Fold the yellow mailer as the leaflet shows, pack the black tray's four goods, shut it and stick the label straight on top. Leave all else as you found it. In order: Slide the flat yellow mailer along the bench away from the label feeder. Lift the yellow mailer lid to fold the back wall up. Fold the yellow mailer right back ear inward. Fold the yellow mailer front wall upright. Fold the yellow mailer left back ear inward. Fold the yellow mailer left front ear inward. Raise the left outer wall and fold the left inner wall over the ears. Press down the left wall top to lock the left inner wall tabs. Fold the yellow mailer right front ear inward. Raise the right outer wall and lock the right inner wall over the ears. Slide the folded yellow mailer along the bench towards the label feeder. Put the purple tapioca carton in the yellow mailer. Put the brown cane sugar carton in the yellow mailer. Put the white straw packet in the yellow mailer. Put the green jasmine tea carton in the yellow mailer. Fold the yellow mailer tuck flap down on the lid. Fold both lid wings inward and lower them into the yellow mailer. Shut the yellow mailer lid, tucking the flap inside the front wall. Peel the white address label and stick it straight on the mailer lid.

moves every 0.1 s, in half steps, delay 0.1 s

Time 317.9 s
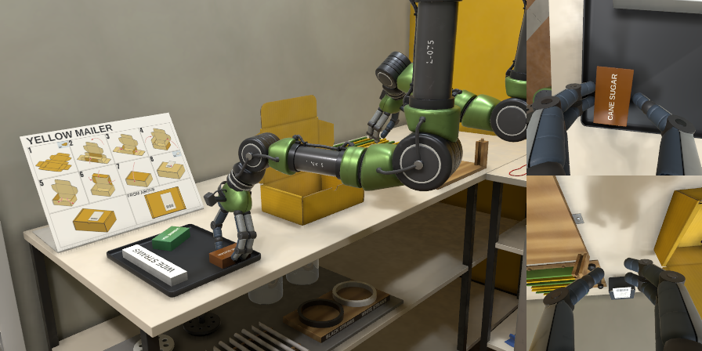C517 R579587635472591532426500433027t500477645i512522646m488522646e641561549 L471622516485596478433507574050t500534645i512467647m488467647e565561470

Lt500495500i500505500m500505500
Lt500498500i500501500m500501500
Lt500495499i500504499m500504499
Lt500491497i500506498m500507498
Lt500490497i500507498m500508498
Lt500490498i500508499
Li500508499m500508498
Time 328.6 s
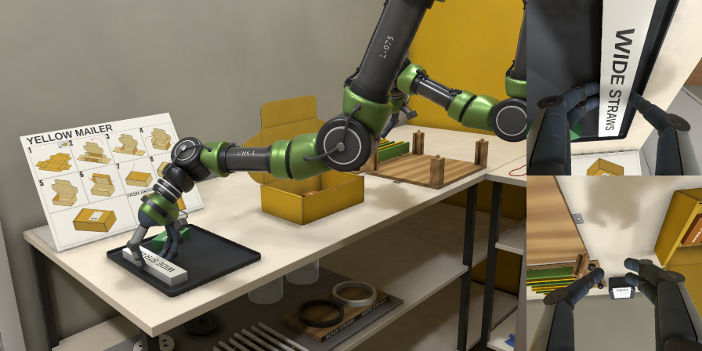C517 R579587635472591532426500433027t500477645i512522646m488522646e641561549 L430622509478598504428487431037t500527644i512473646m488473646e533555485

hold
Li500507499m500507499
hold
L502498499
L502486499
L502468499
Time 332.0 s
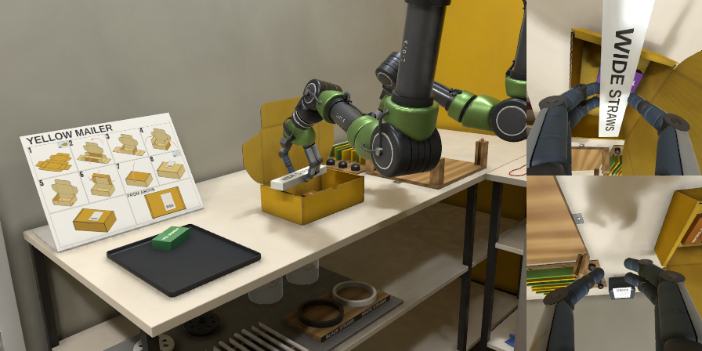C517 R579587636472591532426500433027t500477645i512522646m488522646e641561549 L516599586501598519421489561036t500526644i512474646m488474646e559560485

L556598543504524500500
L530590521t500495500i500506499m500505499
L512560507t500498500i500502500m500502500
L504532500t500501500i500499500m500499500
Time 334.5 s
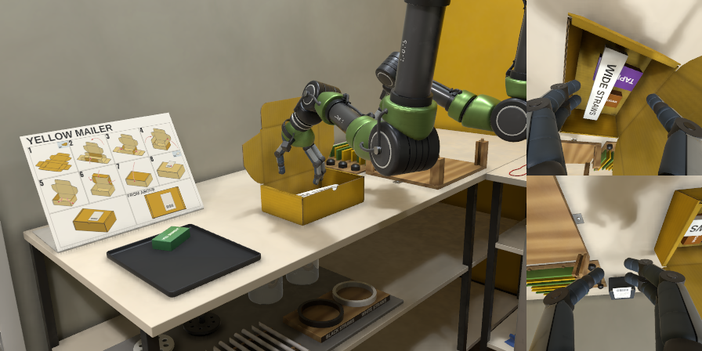C517 R579587636472591531426500433027t500477645i512522646m488522646e641561549 L513600587503598522414491550096t500557646i512444647m488443647e558560486

L398498430502432492500
L396500431500432493500i500499500
L397502433501432494500
L396502434502432496500
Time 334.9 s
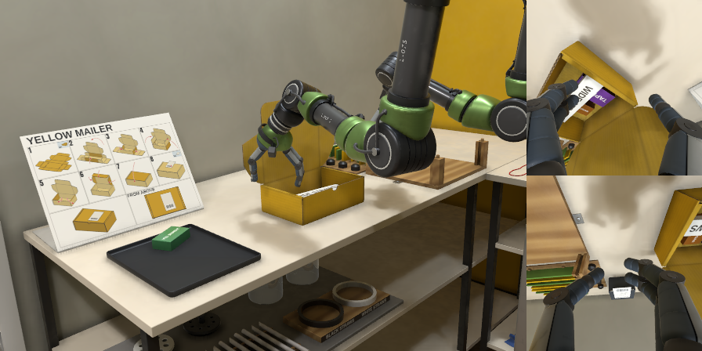C517 R579587635472591532426500433027t500477645i512522646m488522646e641561549 L497600576500597523401496516100t500559646i512442647m488442647e556560485

L397504436503430498500
L397506436503430498500
L398510437504430500500
L396510438503432501500
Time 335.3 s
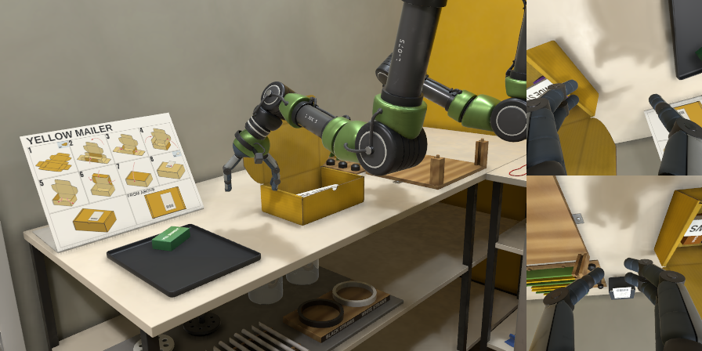C517 R579587635472591532426500433027t500477645i512522646m488522646e641561549 L481601567493597524402498479100t500559646i512442647m488442647e553559487

L394512439504432502500
L393514441504432502500
L391516442507432503500
L391518442507432503500
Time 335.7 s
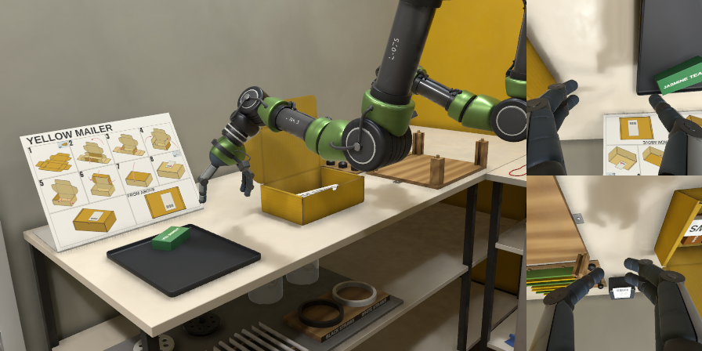C517 R579587635472591532426500433027t500477645i512522646m488522646e641561549 L467603559486596523414499450100t500559646i512442647m488442647e547558490

L391520442506432506500
L391520442506432506500
L392518439504432507500
L397516440504434507500
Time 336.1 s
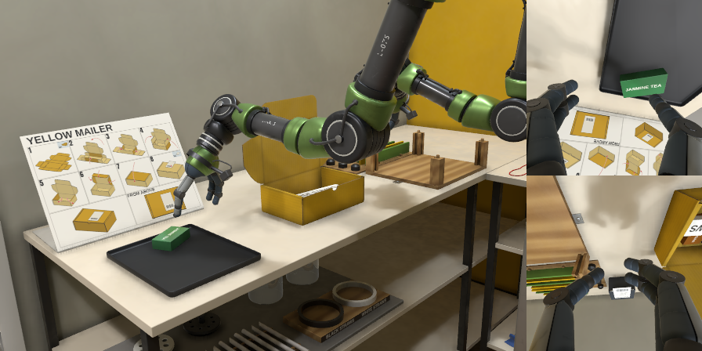C517 R579587635472591532426500433027t500477645i512522646m488522646e641561549 L447606549475595518441500419100t500559646i512442647m488442647e538555495

L425510453502452506500
L457504473500472504500
hold
L497498495501496502500
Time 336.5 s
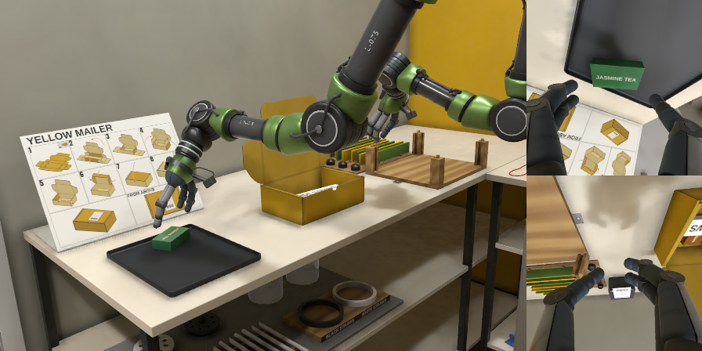C517 R579587635472591532426500433027t500477645i512522646m488522646e641561549 L436608542469594513462500408100t500559646i512442647m488442647e528550498

hold
hold
L498536501
L494570502
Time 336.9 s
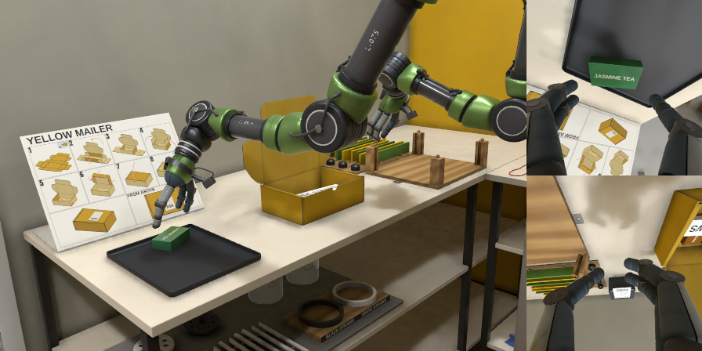C517 R579587635472591532426500433027t500477645i512522646m488522646e641561549 L435608542468594513463500407100t500559646i512442647m488442647e528550499

L494584502
L497572499
L502546499
hold
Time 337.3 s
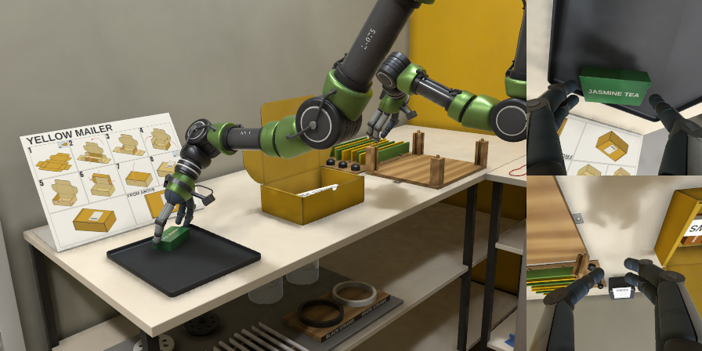C517 R579587635472591532426500433027t500477645i512522646m488522646e641561549 L434620542468594513463500407100t500559646i512442647m488442647e526548500

hold
Lt500496500i500504500m500504500
Lt500489500i500511500m500511500
Lt500497500i500502500m500503500
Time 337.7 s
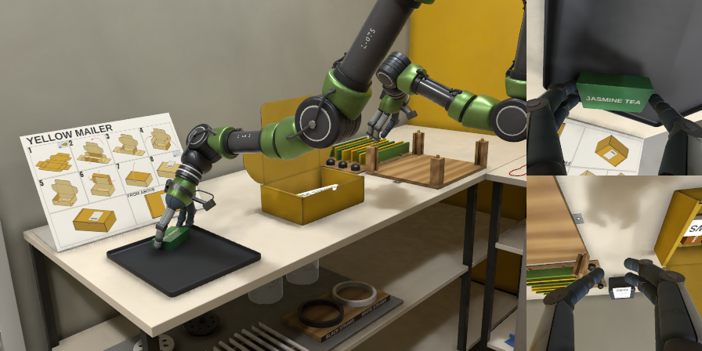C517 R579587635472591532426500433027t500477645i512522646m488522646e641561549 L434622542468594513463500407097t500557646i512444647m488443647e525548500

Lt500499500i500502500m500502500
Lt500499500i500501500m500501500
Lt500493500i500506500m500505500
Lt500489500i500508500m500508500
Lt500489500i500508500m500509500
Lt500489500i500510500m500510500
Lt500489500
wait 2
L502496499
L502484499
L502468499
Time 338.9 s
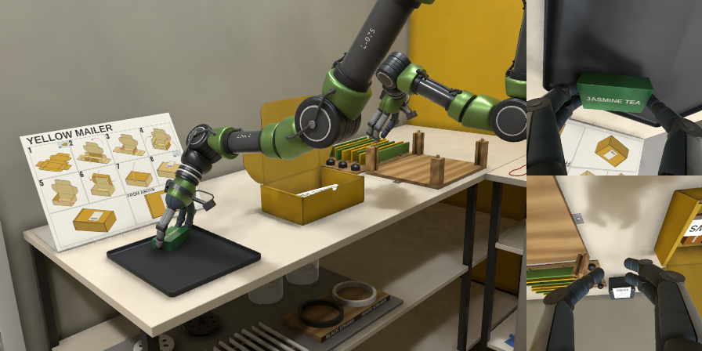C517 R579587635472591532426500433027t500477645i512522646m488522646e641561549 L434622542468594513463500407084t500551645i512449646m488449646e525548500

L502442499
L502426499
L502436499
hold
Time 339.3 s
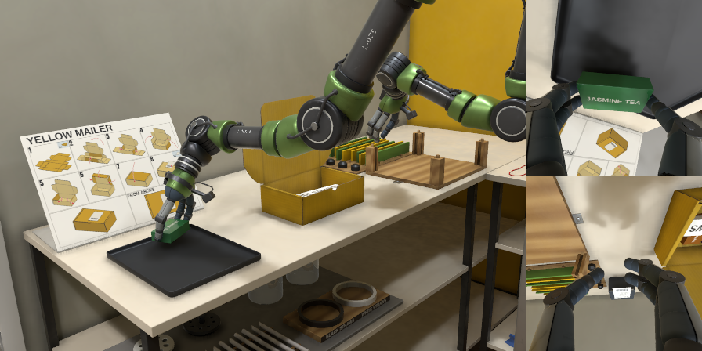C517 R579587635472591532426500433027t500477645i512522646m488522646e641561549 L434615542468594513463500407084t500551645i512449646m488449646e527549500

hold
hold
hold
hold
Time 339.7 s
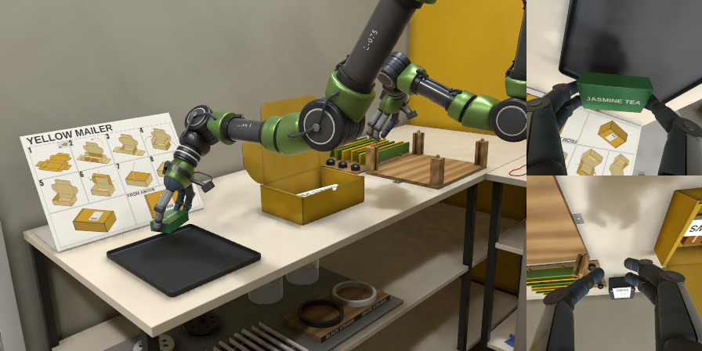C517 R579587635472591532426500433027t500477645i512522646m488522646e641561549 L434611542468594513463500407084t500551645i512449646m488449646e527549499

L544486520500506500500
L586474542501512502500
L627466561501518502500
L643460567501522502500
L647460570503522501500
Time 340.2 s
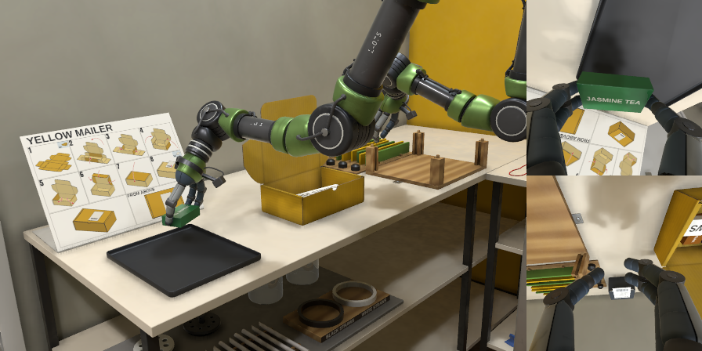C517 R579587635472591532426500433027t500477645i512522646m488522646e641561549 L444608547468594514459500409084t500551645i512449646m488449646e533552498

L646464572503524501500
L644468576503524501500
L641472583502524499500
L638476589502524499500
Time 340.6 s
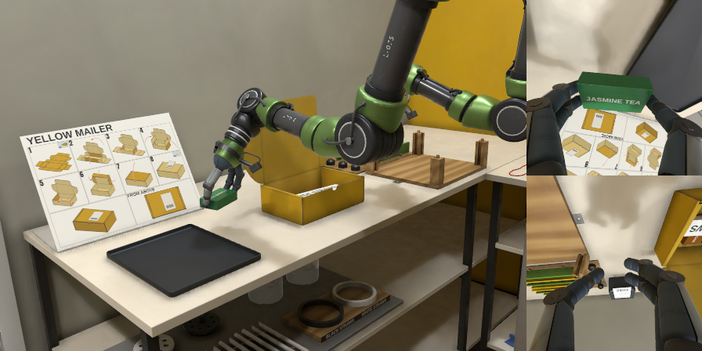C517 R579587635472591532426500433027t500477645i512522646m488522646e641561549 L463603557469593519450501414084t500551645i512449646m488449646e545556495

L635480596502524499500
L631486601501524497500
L628492606501524497500
L624498611499522498500
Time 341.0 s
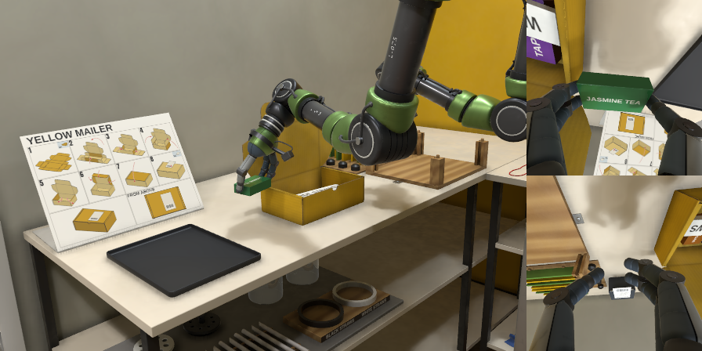C517 R579587635472591532426500433027t500477645i512522646m488522646e641561549 L487599573472593523438501422084t500551645i512449646m488449646e551557497

L620502616499520498500
L616504618497518499500
L611512617497518499500
L589544595497514499500
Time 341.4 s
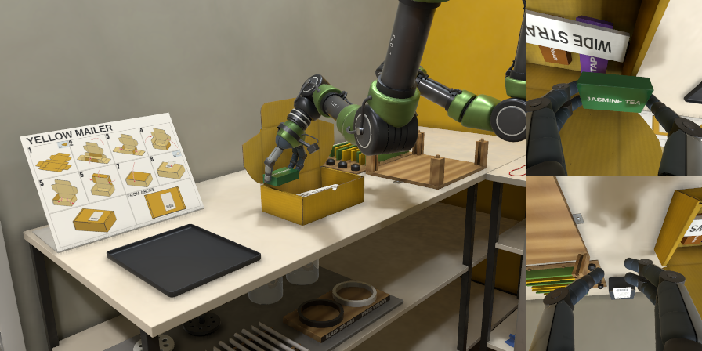C517 R579587635472591532426500433027t500477645i512522646m488522646e641561549 L505600590475594525430500429084t500551645i512449646m488449646e554554506

L565580565499510498500
L536592534
L519582514502504499500t500492500i500507500m500507500
L507550503t500497500i500502500m500502500
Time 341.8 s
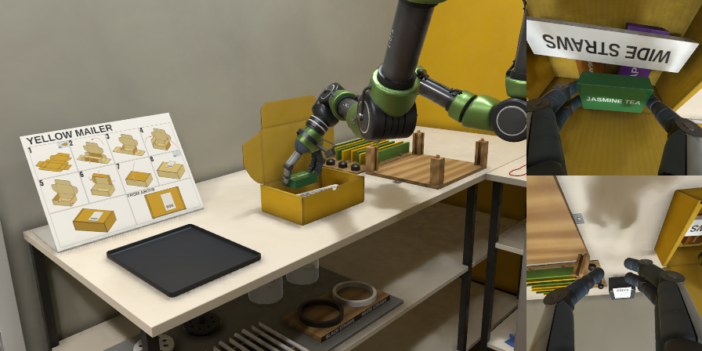C517 R579587636472591531426500433027t500477645i512522646m488522646e641561549 L517609603477594525426499433084t500551645i512449646m488449646e557550516

L502526499t500501500i500499500m500499500
Lt500502500i500498500m500498500
L501502497t500503500i500497500m500497500
Lt500504500i500496500m500496500
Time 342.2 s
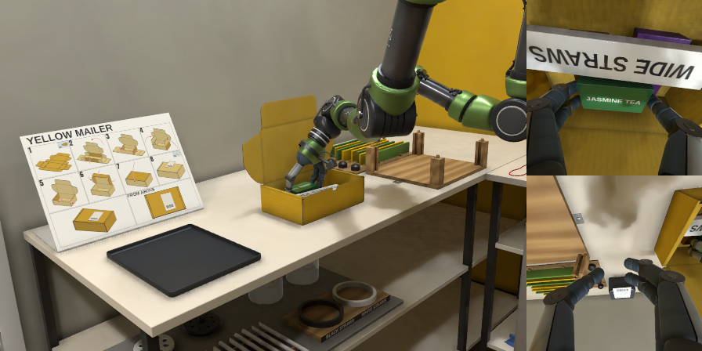C517 R579587636472591532426500433027t500477645i512522646m488522646e641561549 L518615604477594526425500434088t500553645i512448646m488448646e557549517

hold
Li500498500m500498500
hold
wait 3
L501484497
